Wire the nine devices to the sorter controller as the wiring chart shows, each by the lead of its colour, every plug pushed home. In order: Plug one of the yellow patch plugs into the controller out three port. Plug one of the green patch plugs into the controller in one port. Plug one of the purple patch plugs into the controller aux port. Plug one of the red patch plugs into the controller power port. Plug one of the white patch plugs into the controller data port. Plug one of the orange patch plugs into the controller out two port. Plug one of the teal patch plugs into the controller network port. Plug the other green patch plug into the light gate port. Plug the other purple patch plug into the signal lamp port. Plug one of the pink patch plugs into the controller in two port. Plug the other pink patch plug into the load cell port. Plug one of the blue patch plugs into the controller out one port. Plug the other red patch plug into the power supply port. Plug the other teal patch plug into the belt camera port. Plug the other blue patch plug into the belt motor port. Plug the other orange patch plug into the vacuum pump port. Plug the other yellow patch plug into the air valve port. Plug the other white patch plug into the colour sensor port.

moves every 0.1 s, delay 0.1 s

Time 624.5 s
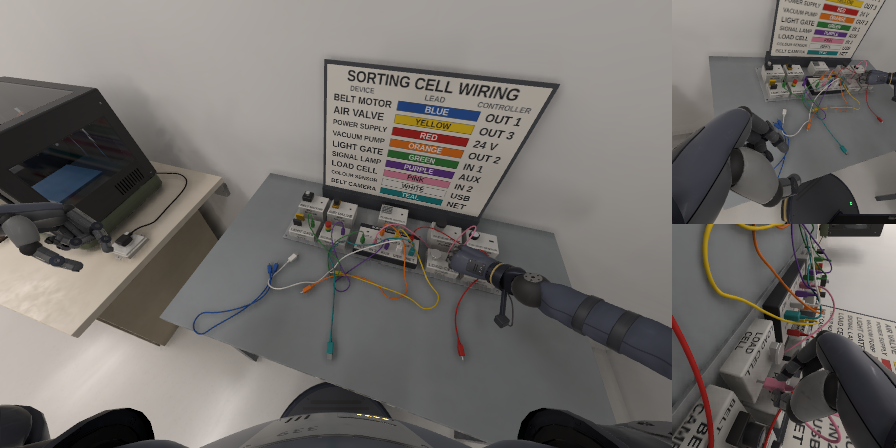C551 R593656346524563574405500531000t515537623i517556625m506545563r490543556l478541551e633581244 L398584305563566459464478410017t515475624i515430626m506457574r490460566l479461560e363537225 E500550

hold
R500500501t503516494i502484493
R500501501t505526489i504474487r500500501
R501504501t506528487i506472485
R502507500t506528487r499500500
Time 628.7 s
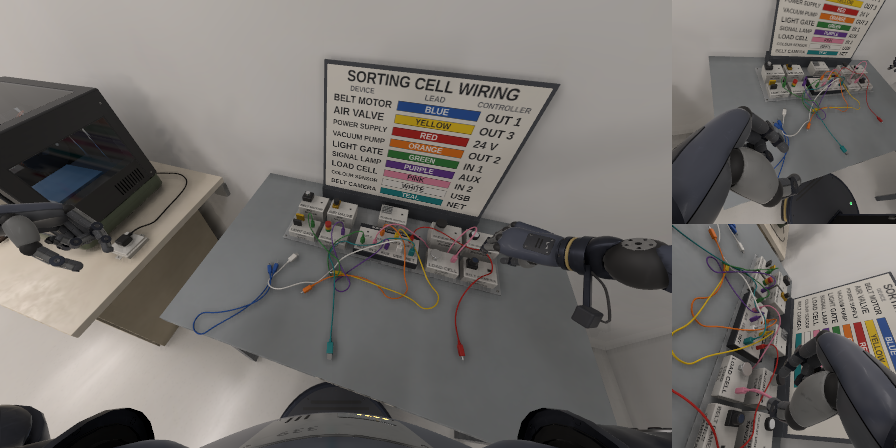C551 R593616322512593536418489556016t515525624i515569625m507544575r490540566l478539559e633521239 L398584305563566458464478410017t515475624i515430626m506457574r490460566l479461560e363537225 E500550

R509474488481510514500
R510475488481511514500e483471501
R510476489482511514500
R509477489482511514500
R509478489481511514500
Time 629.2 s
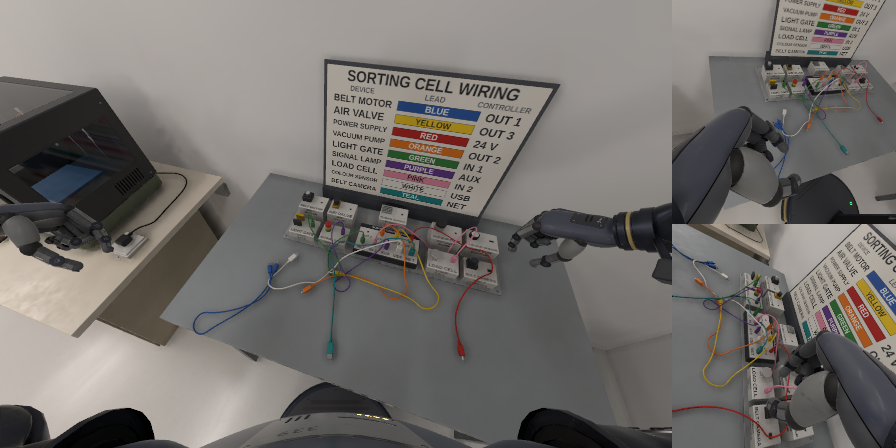C551 R598602314488599502435491575016t515525624i515569625m507544575r490540566l478539559e624504239 L398584305563565458464478410017t515475624i515430626m506457574r490460566l479461560e363537225 E500550

R509479489481510514500
R509481489482510513500
R509483489482511513500
R509484490481511514500
R508486491481510514500e500502509
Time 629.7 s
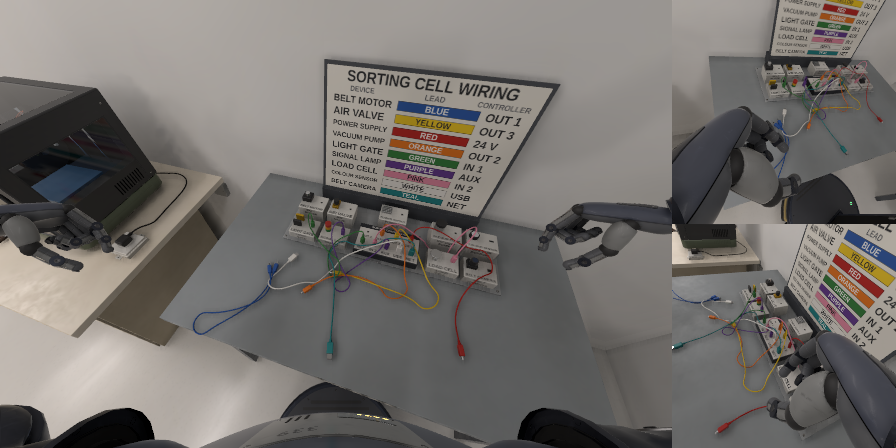C551 R601590307460588474453505588016t515525624i515569625m507544575r490540566l478539559e617496244 L398584305563565458464478410017t515475624i515430626m506457574r490460566l479461560e363537225 E500550

R507490493482510514500e507509505
R506493495483510513500e507509507
R503496497489506508500
R501499499496502503500
hold
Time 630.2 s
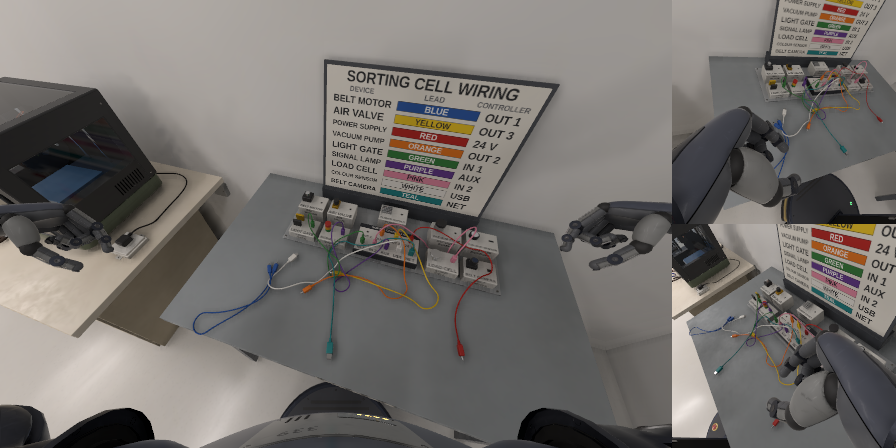C551 R603584303436565459465522591016t515525624i515569625m507544575r490540566l478539559e618498247 L398584305563566459464478410017t515475624i515430626m506457574r490460566l479461560e363537225 E500550

R499500500
hold
hold
L511506508502495507500t500496500i500506500
L522513518504491515500
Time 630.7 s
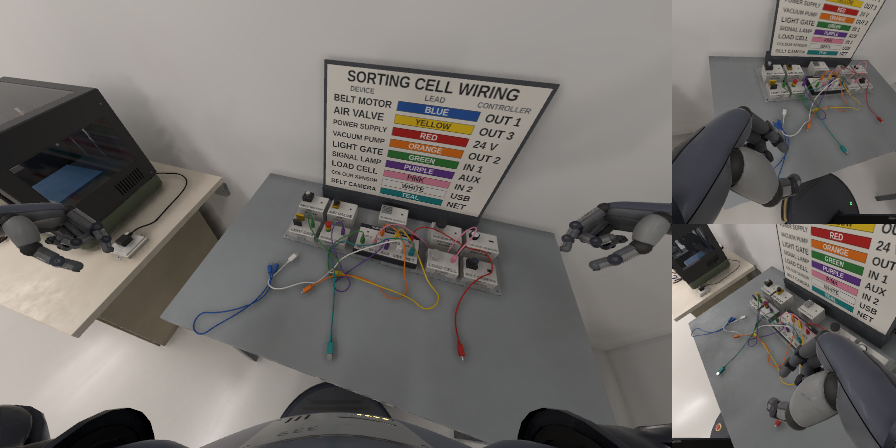C551 R603584303436565459465523591016t515525624i515569625m507544575r490540566l478539559e619498248 L398585305563566459464478410017t515475624i515430626m506457574r490460566l479461560e363537225 E500550

L529521524505489518500t500496500i500506500
L533528528506489519500t500496500i500506500
L533531529506490517500t500496500i501506500
L532532528505490515500i501506500
L531533527505491514500t500496500i501506500
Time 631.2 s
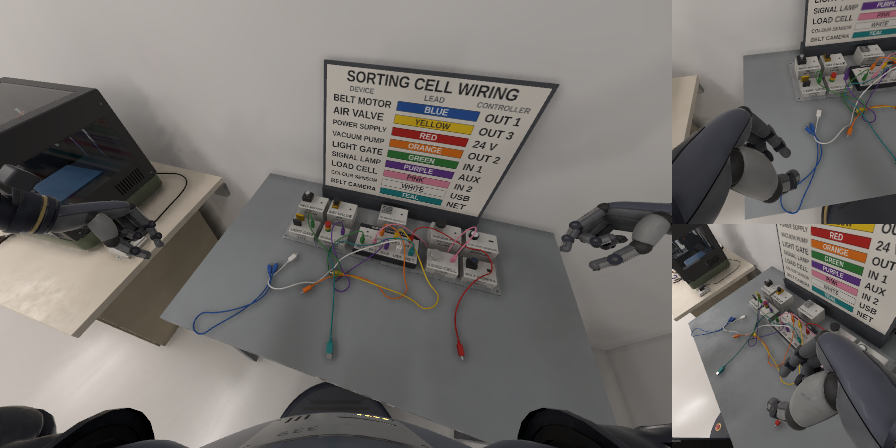C550 R603584303436565459465523591016t515525624i515569625m507544575r490540566l478539559e618498248 L412598318545586475488478403007t515469624i515439626m506457574r490460566l479461560e362539232 E500550

L531533527506491514500t500496500i500506500
L531535527505491514500t500496500i501506499e508565544
L532539529505491515500t500496500
L533543530505490515500t500496500i501503499
L533544530505491514500t500496500i500501500
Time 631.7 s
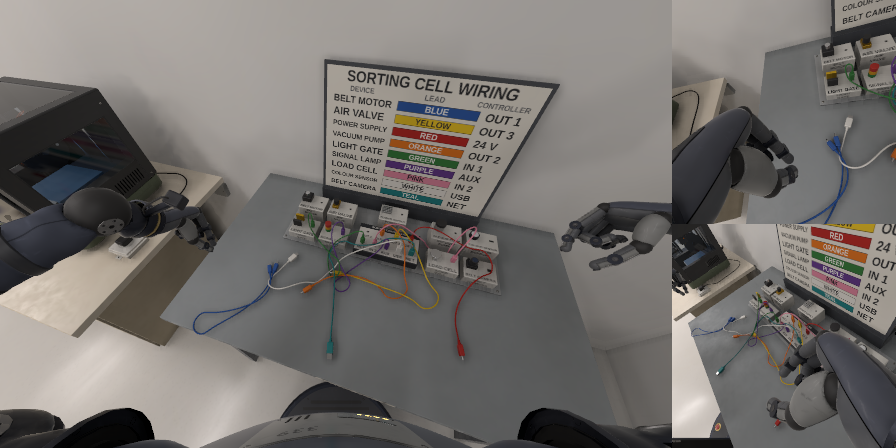C550 R603584303436565459465523591016t515525624i515569625m507544575r490540566l478539559e619498248 L429618333524596489509486401000t515464624i517448626m506456574r490460566l479461560e365569254 E500550

L532546528505492513500t500496500i500501500
L530548525504493513500t500495500
L527549522503494511500t500497499i500504499
L521548518502496506500t501495498i501506498m500500498r500499498l500500498e532528517
L515544512502498503500m500500497r500500497e523520508
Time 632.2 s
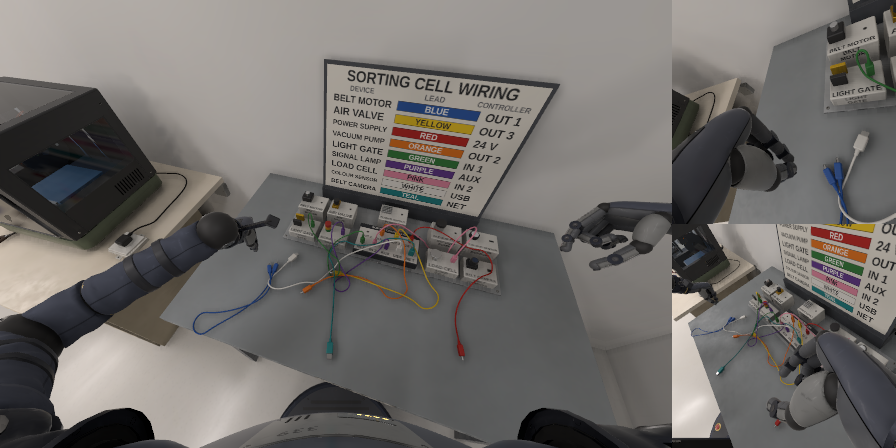C551 R603584303436565459465523591016t515525624i515569625m507544575r490540566l478539559e618498248 L445643348503600498525498403000t515460625i517448626m506456574r490460566l479461560e386598273 E500550

L508537507m500500497l501500497
L504527503t500495499m500500497r500500497
L501513501m500500497l500499498
hold
Lr499499499l500499499
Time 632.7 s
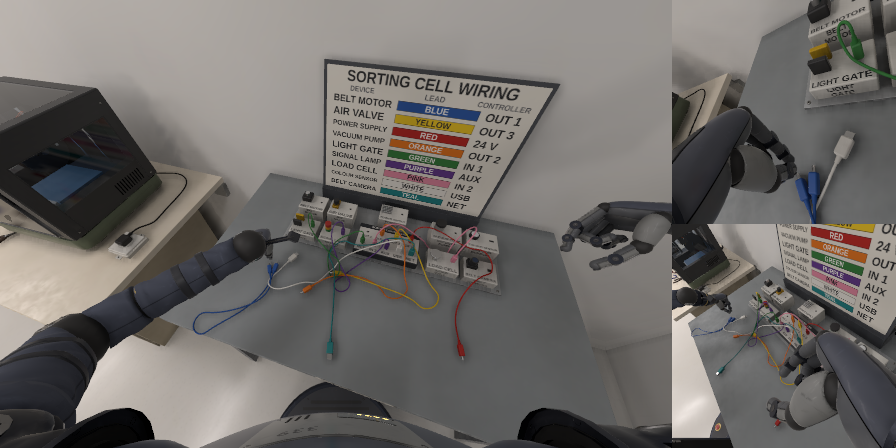C551 R603584303436565459465523591016t515525624i515569625m507544575r490540566l478539559e619498248 L449660352501600500526500404000t515460625i517449625m506456570r490460562l479461556e394605275 E500550

hold
L500504500
L499514500t500496498
L499520500500501501500
L500519500i500504498
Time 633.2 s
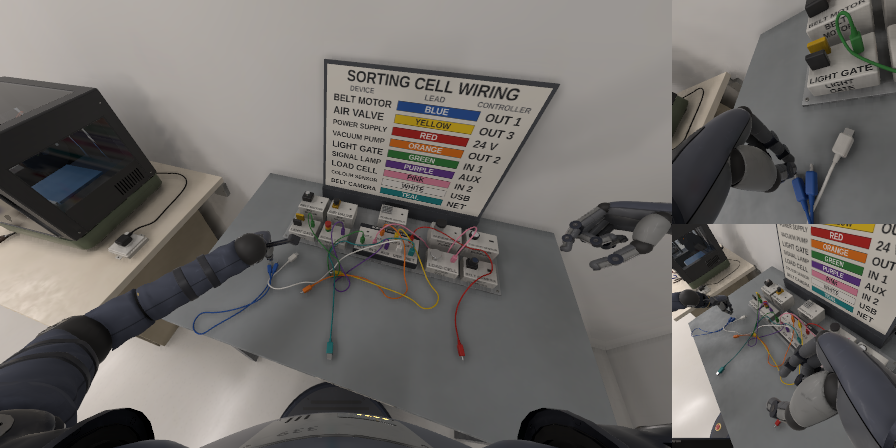C551 R603584303436565459465523591016t515525624i515569625m507544575r490540566l478539559e619498248 L449664352500600500526500404000t515460624i517449625m506456569r490459561l479460555e395605274 E500550

L500514500500500500500i500504499
L499510499
L500506499i501504499
Lt501497499
L499500500
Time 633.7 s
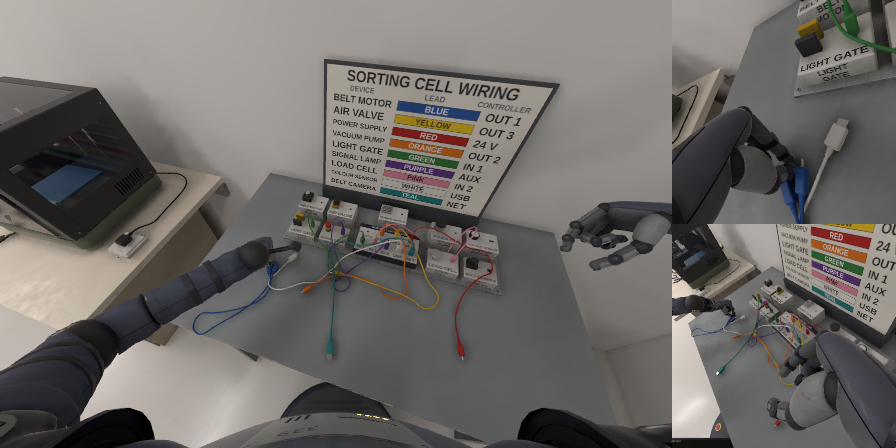C551 R603584303436565459465523591016t515525624i515569625m507544575r490540566l478539559e619498248 L449670352500600500526500403000t514460624i517449625m506456569r490459561l479460555e396608273 E500550

L497500499t501493498i501506498
L495500498t501488496i502510496m500500498r500499498l500500498
L493500497m500500497r500499497
L491500496t501487496i501510496m500500497l500499498
L490500496m500500497r500499497l500499498
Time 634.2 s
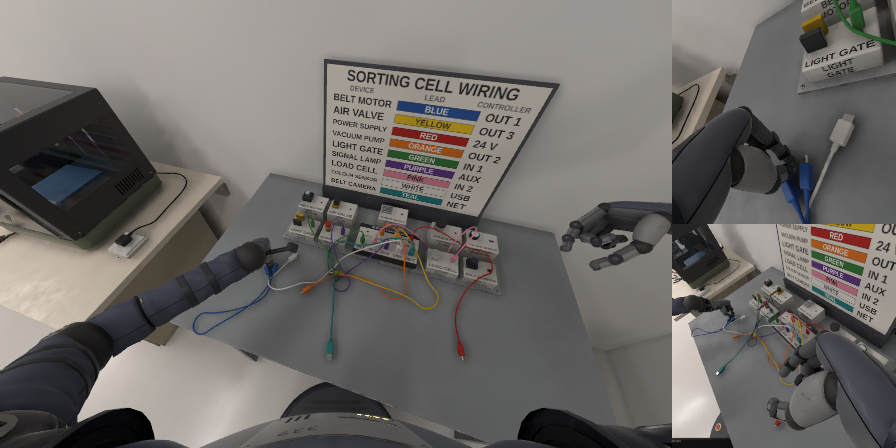C551 R603584303436565459465523591016t515525624i515569625m507544575r490540566l478539559e618498248 L446670351500600500526500403000t515460624i519450625m506456566r490458559l478459554e395607272 E500550

L490500496t501491498i500508497m500499498l500499498
L490500496t501493498i501507497e491493497
L491500496t501494498i501506498
L493500497t501495498m500500501r500500501l501501501
L496498498m500500502
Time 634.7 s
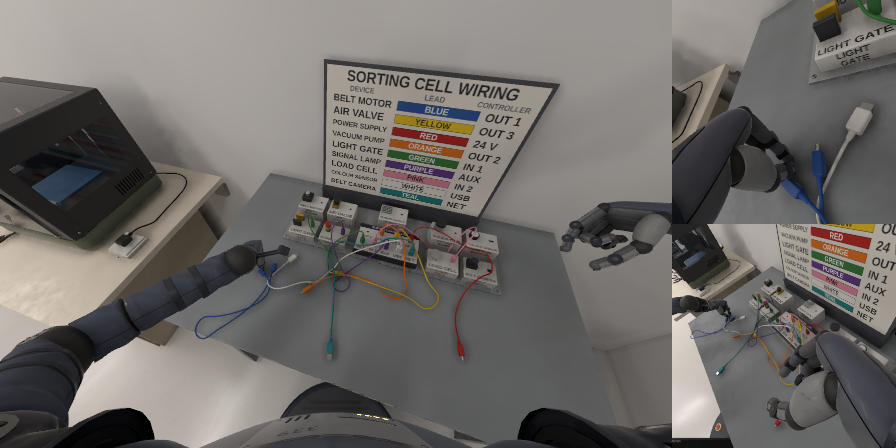C551 R603584303436565459465523591016t515525624i515569625m507544575r490540566l478539559e619498248 L441670349500600500526500403000t514459624i517449626m506455564r490458557l478458552e391604270 E500550

L499494500t501493498i501508497r500501502
L501485501t501494498i501506498l500500501
L500470500t501501500i500498500m500501503r500500502l501501502
L498466499t501510500i499488500m500501507r500500504l501503503
L499479500t501515500i498480501m500501508r500501504l500501505
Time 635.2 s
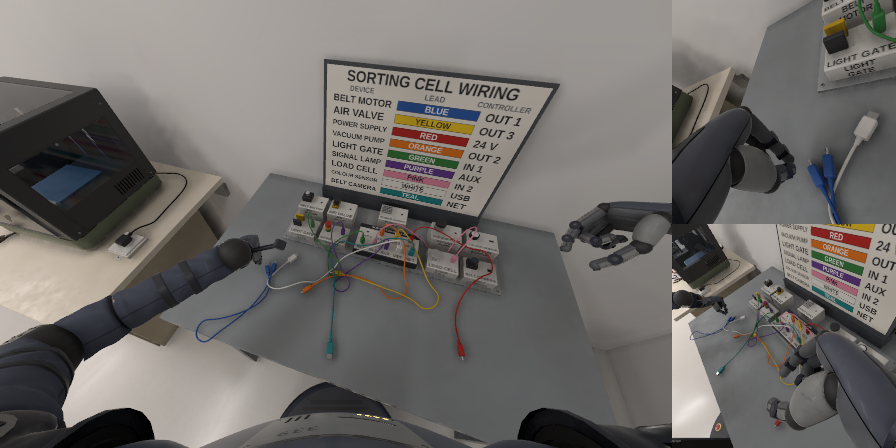C551 R603584303436565459465523591016t515525624i515569625m507544575r490540566l478539559e619498248 L440660349500600500526500403000t514460624i517448626m506456567r490458559l479460554e388602270 E500550

Li498485500r500500502
L500500500r500500502
Lr500500502l501500502
hold
L500498500500496500500t500497500i500504500r500501503
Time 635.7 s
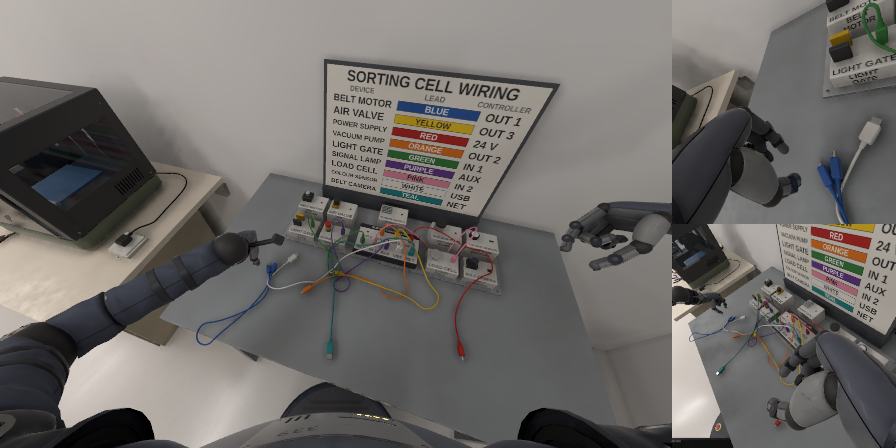C551 R603584303436565459465523591016t515525624i515569625m507544575r490540566l478539559e619498248 L440657349500600500526500403015t515474624i515432626m506457574r490459564l479461559e387600270 E500550

L501494500500487500500t500493499i501505499m500500499r500501501
L502492500500479500500t500499500i500502500m500499500r500501501
L502493501500476501500t500501500i500501500m500499500
L502495502500475501500t500498500i500504499e521510514
L502496502500475500500t500497500i500503500
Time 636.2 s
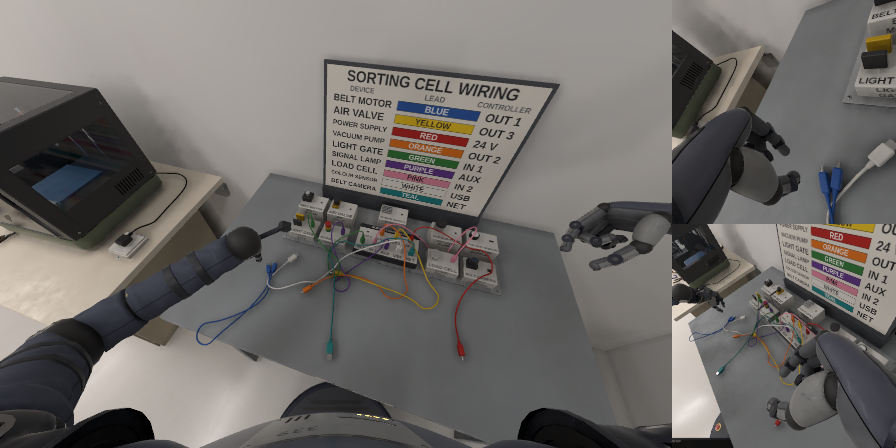C551 R603584303436565459465523591016t515525624i515569625m507544575r490540566l478539559e619498248 L441654349500600500555500417012t515472624i515435625m506456574r490460566l479461559e393605273 E500550

L502497501500475500500i500504499m500501500
L502498501499475501500t500500501i500499501
L502498501500475501500t500499500i500501500
L502499501500475501500t499500500i500499500
L502500502500475500500t500499500e524505513
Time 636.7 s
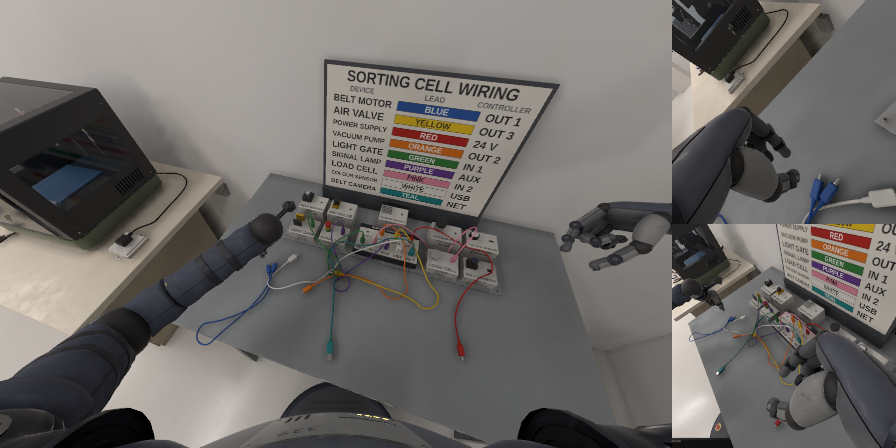C551 R603584303436565459465523591016t515525624i515569625m507544575r490540566l478539559e619498248 L442653350500600500588500452007t515469624i516438625m506457574r490460566l479461559e406610280 E500550

L504502502500476500500i500499500e511487524
L503503502500476500500e497465537
L500503502500475500500e496460537
L499505501499475500500e504471529
L502509501499475500500e513484520
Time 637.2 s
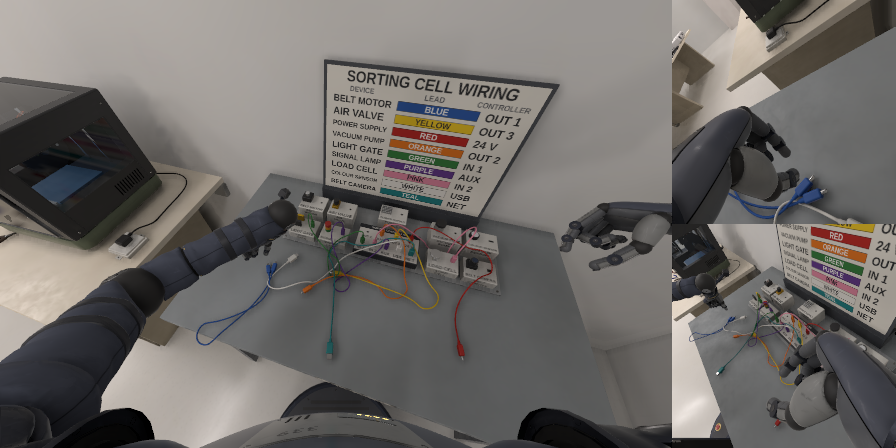C551 R603584303436565459465523591016t515525624i515569625m507544575r490540566l478539559e619498247 L443654351500600500600500498006t515469624i516438625m506457574r490460566l479461559e411601294 E500550

L502513501500479500500e515493513
L502519501500488500500e512499506
L501520500e508503502
L500511500
hold
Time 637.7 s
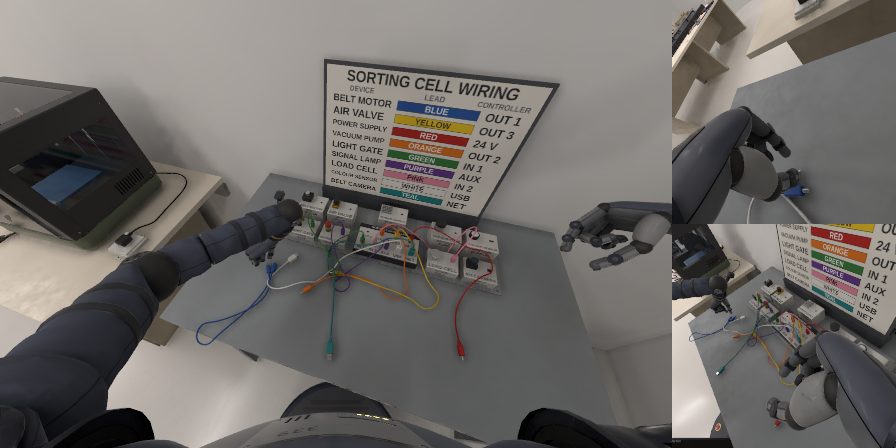C551 R603584303436565459465523591016t515525624i515569625m507544575r490540566l478539559e618498247 L444663351499600500597501523006t515468624i516438625m506457574r490460566l479461559e417597300 E500550

hold
hold
L500508500500499499500
L500516500
L500515500
L500510501
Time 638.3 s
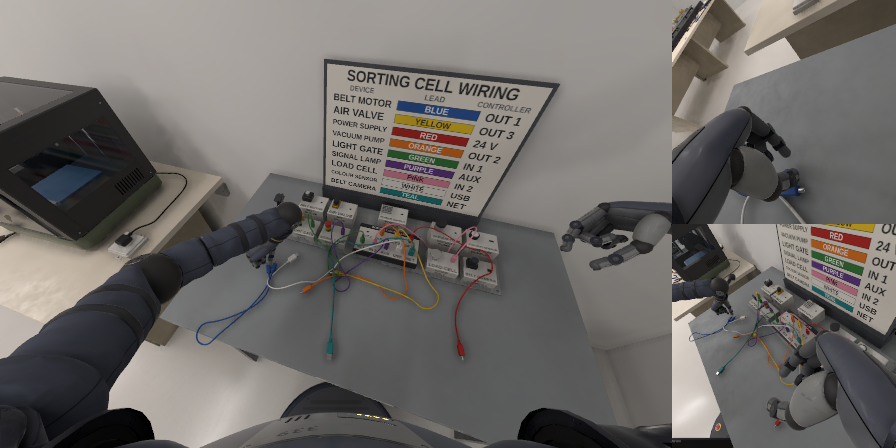C551 R603584303436565459465523591016t515525624i515569625m507544575r490540566l478539559e618498248 L444666351500600499597500524006t515468624i516438625m506457574r490460566l479461559e418598299 E500550

L499506500
L500504499
L500502497
L500501494
hold
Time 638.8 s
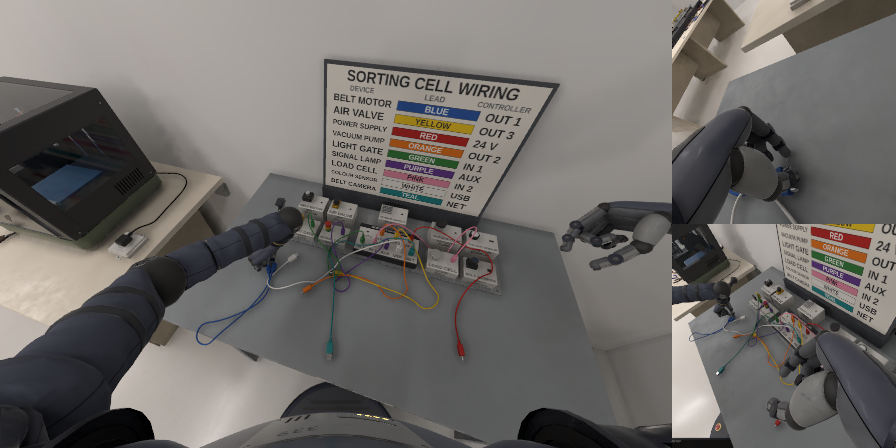C551 R603584303436565459465523591016t515525624i515569625m507544575r490540566l478539559e618498248 L444670351500600500597500523006t516468624i516438625m506457574r490460566l479461559e419599299 E500550

L500501498t499501500
L500501499500500500500i499500501
Lt499495500i500503500
Li500504500
Li501505500
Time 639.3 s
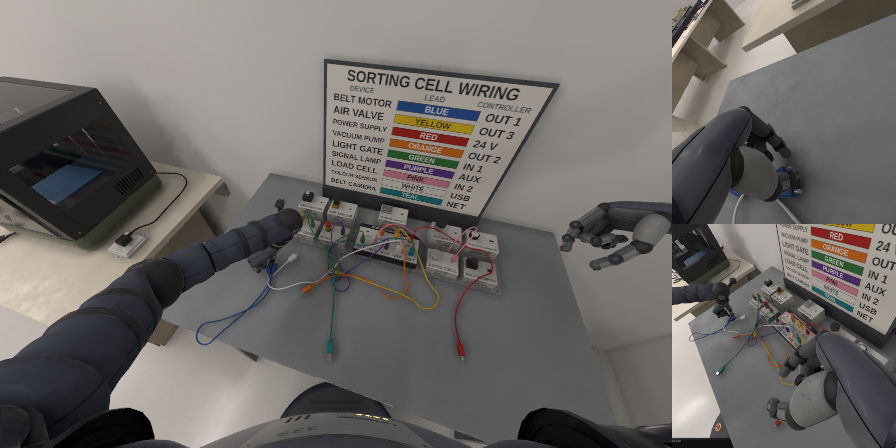C551 R603584303436565459465523591016t515525624i515569625m507544575r490540566l478539559e618498248 L444669350500600500597500524006t515468624i516439626m506457574r490460566l479461559e418600298 E500550

Lt500495500
Lt500495500i501505500
Lt500495500i501506500
Lt500495500i501506500
Lt500497499i500504499
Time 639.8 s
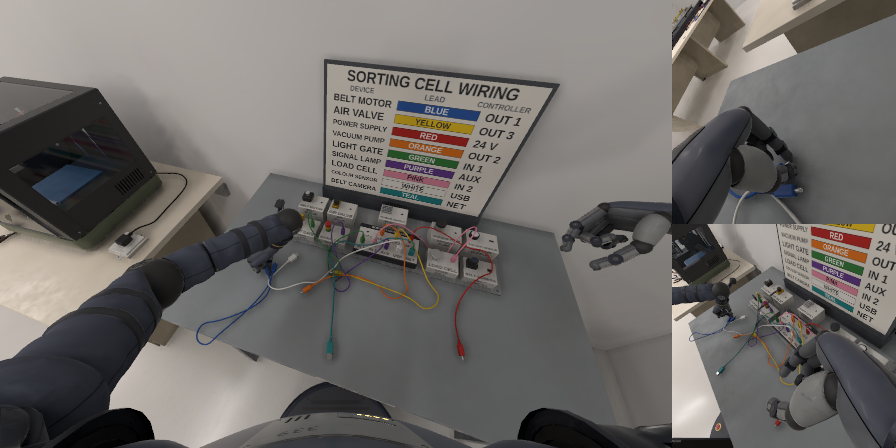C550 R603584303436565459465523591016t515525624i515569625m507544575r490540566l478539559e619498248 L444669350500600500597500524000t515461625i516443626m506457574r490460566l479461559e418600298 E500550

Lt500493497i501508496m500500499r500500499l500500499
Lt501489496i502511495m500500497r500500497l500500497
Lt501489497i502510496
Lt501489497i502510497m500500497r500500497
Lt501488496i501512496m500500497r500500497l501499497
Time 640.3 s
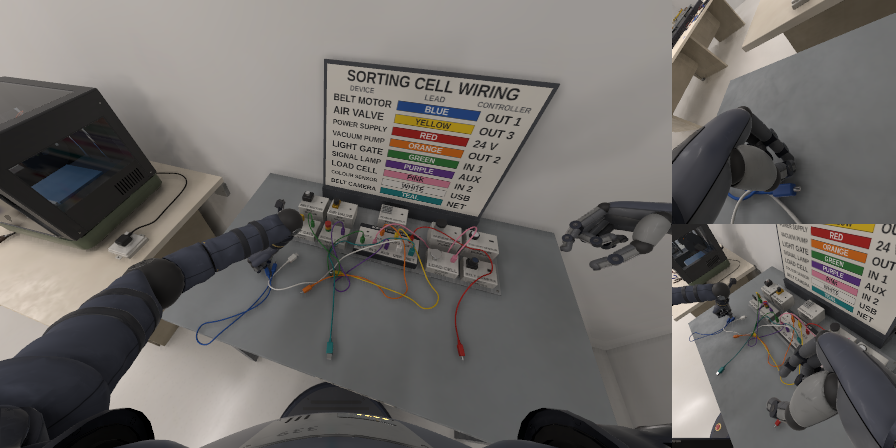C551 R603584303436565459465523591016t515525624i515569625m507544575r490540566l478539559e618498248 L444670350500600500597500523000t515457624i517448625m506457572r490460563l479461557e419600298 E500550

Lt501488496m500500497
Lm500500497r500500497
L499499500t502490496i502510496r500500499
L499495500t501497498i500503498m500500502r500500502l501500502
L499491499t501506500i500495500m500500506r500500504l501502503
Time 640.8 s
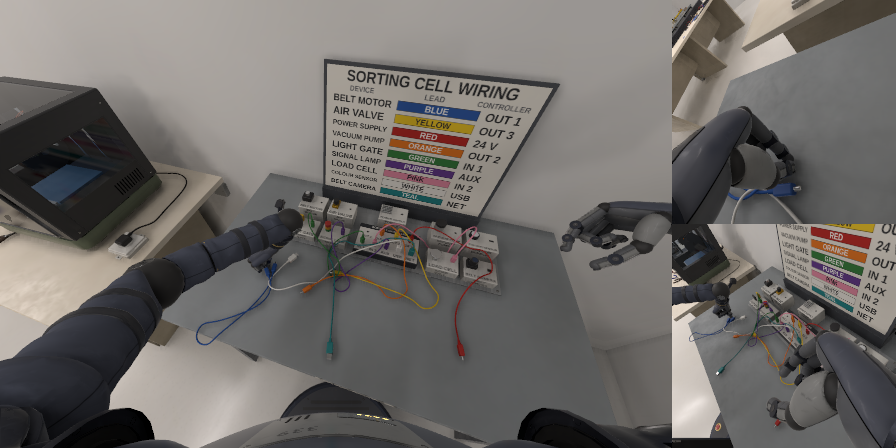C551 R603584303436565459465523591016t515525624i515569625m507544575r490540566l478539559e618498248 L444669350500600500597500523000t514457624i516448626m506457568r490460560l479460554e418600298 E500550

L499489496t501514500i499487500m500500506l500502503
L500491491l500500502
L501495484i499491500r500500502l500500502
L502499485m500500501
L500500493r500500502
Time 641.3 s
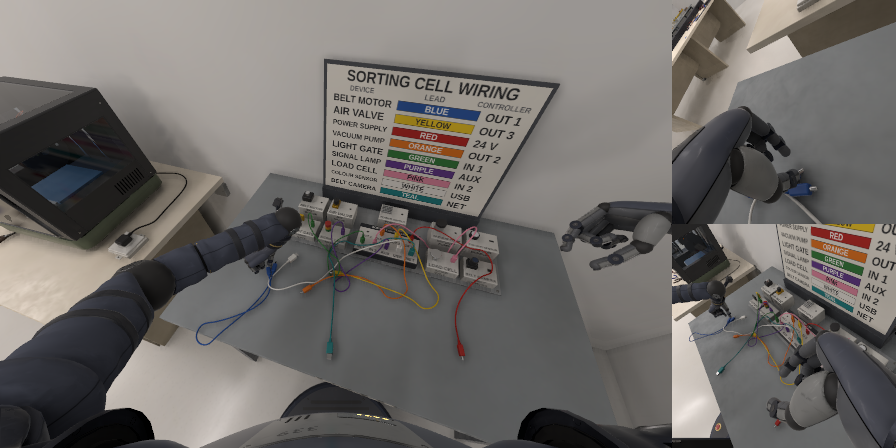C551 R603584303436565459465523591016t515525624i515569625m507544575r490540566l478539559e618498248 L444665346500600500597500523009t515470624i516436625m506457574r491460564l479461558e414600296 E500550

Ll500500501
hold
hold
L501503500
L502507500
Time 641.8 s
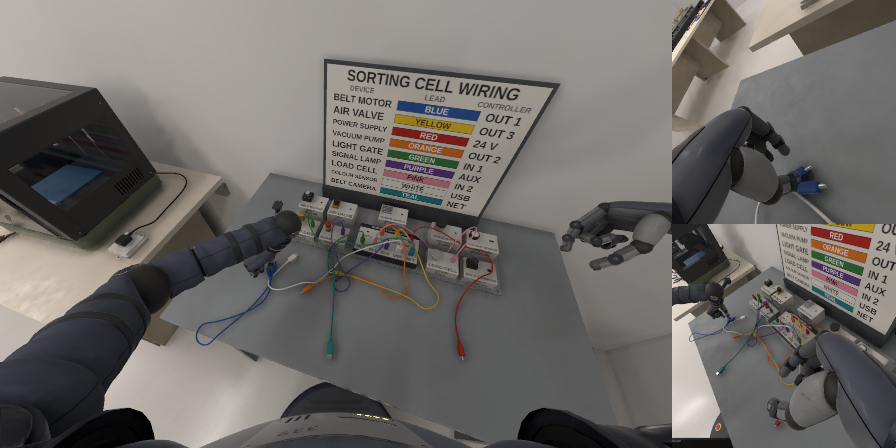C551 R603584303436565459465523591016t515525624i515569625m507544575r490540566l478539559e618498247 L444665344500600500597500523011t515472624i515435625m507457574r491460566l479461559e414600295 E500550

L504508500500501501500
L505507501e506499503
L505510501
L504512501t499505502
L503512500499500500500t500508503
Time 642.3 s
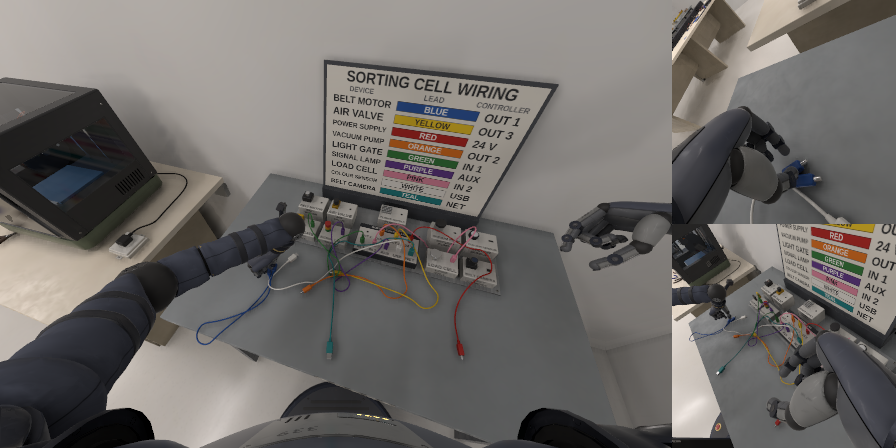C550 R603584303436565459465522591016t515525624i515569625m507544575r490540566l478539559e618498248 L446667345500600501597500523005t515465622i515435625m507457574r491460566l479461559e416600297 E500550

L501512500t500507503i500504500
L500512500t500506503
Lt500506503i500505500
Lt500506503i500505500
Lt500507504i500501500
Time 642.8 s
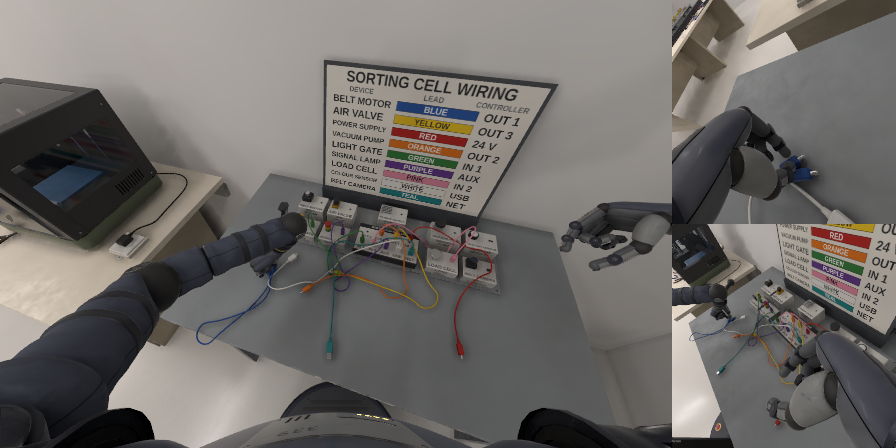C550 R603584303436565459465522591016t515525624i515569625m507544575r490540566l478539559e618498249 L447667346500600501597500523000t515459621i516438625m507457574r491460566l479461559e417601298 E500550

Lt499507504
hold
Lt499505503
Li500501499
Lt499505503
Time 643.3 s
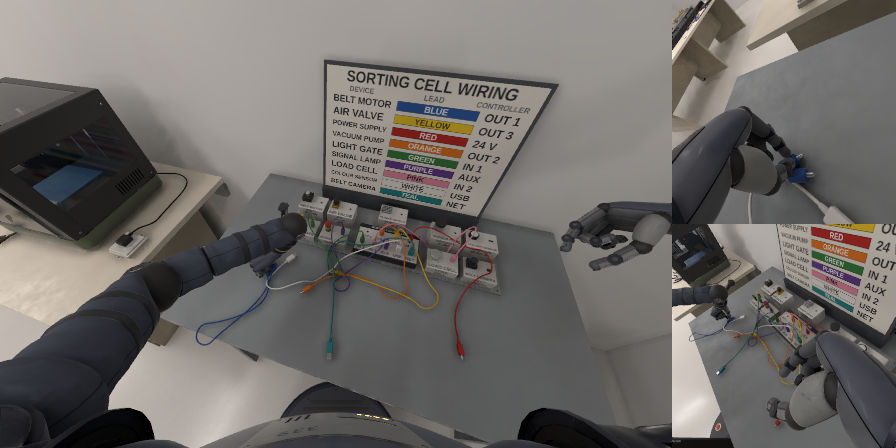C550 R603584303436565459465523591016t515525624i515569625m507544575r490540566l478539559e618498248 L447668346499600501597500523000t516455621i515437626m507457574r491460566l479461560e417601298 E500550

Lt499505503
Lt499505503i500501500
Lt499504503i500501500
Li500501500
Lt499507502i500503499
Lt499502500i501509498m500500499r500499499l500499499
Lt500502500m500500497r500499498l500499498
Lr500500497
Lm500500497r499500497l500500497
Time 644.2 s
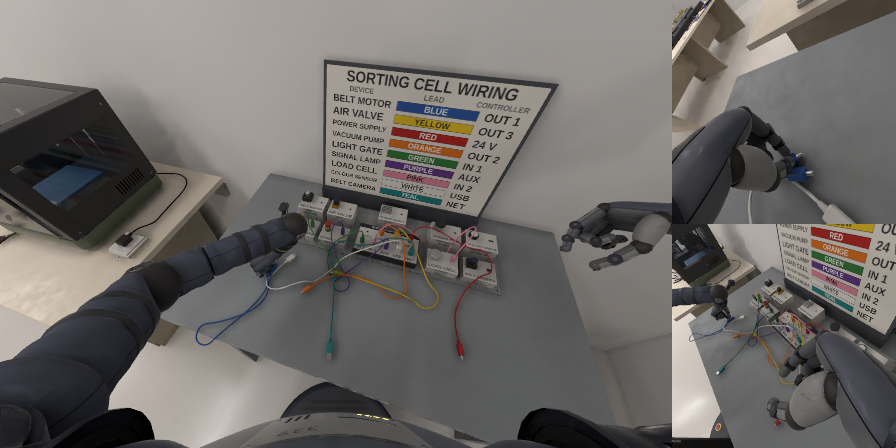C550 R603584303436565459465523591016t515525624i515569625m507544575r490540566l478539559e618498248 L447668346499600501597500523000t516453622i515436626m507457573r491459564l479461558e417601298 E500550

Li501508498m500500497l500500498
hold
L499509498
L499506498
L499503499
L499503501
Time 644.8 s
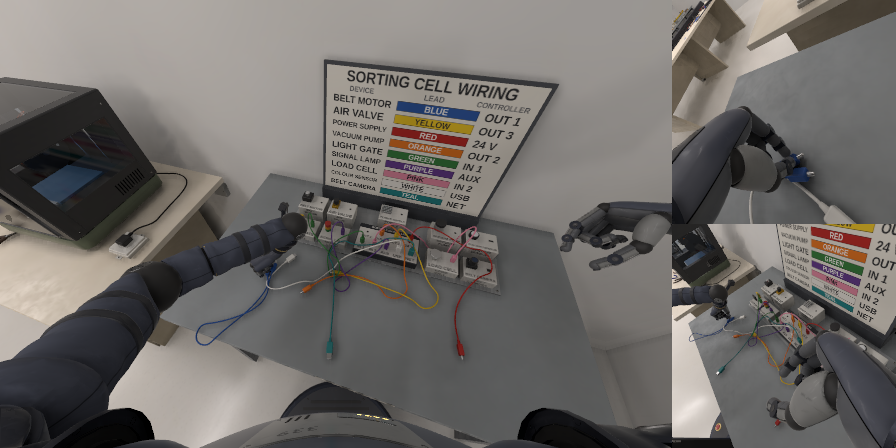C550 R603584303436565459465523591016t515525624i515569625m507544575r490540566l478539559e618498248 L447668345499600501597500523000t516454622i515438625m507456569r490460562l478460556e417601297 E500550

L498503503
L497503507m500500499r500499499l501499499
L496503511t501498499i501505498
L495503514t502497499i501505498m500500498r500499498
L495504515t502495498i501505498l500500499
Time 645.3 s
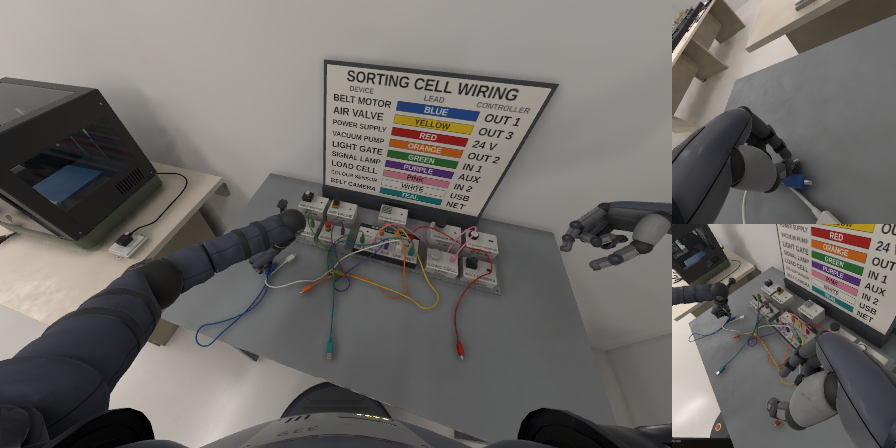C550 R603584303436565459465523591016t515525624i515569625m507544575r490540566l478539559e618498248 L446667349500600500597500523000t515455622i516443624m507457568r490459561l479460555e418600298 E500550

L495502515t501494498i501506498m500499498r500499498l500500498
L496500514t501494498i501506498m500499498r500499498
L498499508t501493498i501507498m500499498r500499498l500499498
Lt499502502i499499502m499501508r500502507l500502506
L499500500
